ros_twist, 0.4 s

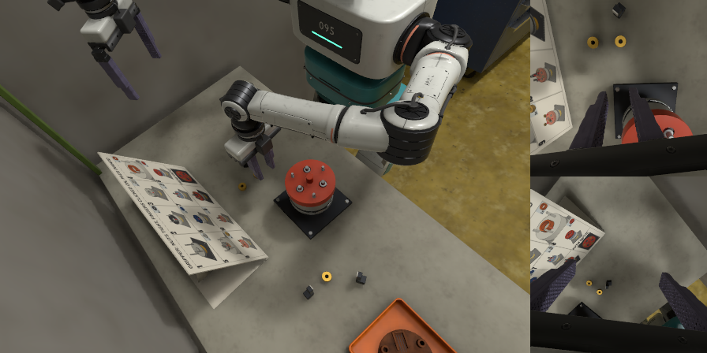R 541 -225 362, 0 0 -100, -82 -58 0, 128. L 458 73 149, -1 1 -100, -100 -8 1, 33. Base. Camera 654 481 866, -22 -47 -86, -74 65 -16

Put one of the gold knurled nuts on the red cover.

right_twist: {linear: {x: 0.000, y: 0.000, z: 0.000}, angular: {x: 0.00, y: 0.00, z: 0.00}}
right_gripper: {position: 0.128}
left_twist: {linear: {x: 0.083, y: -0.135, z: -0.103}, angular: {x: 0.00, y: 0.00, z: 1.66}}
left_gripper: {position: 0.033}
cmd_vel: {linear: {x: 0.000, y: 0.000}, angular: {z: 0.000}}
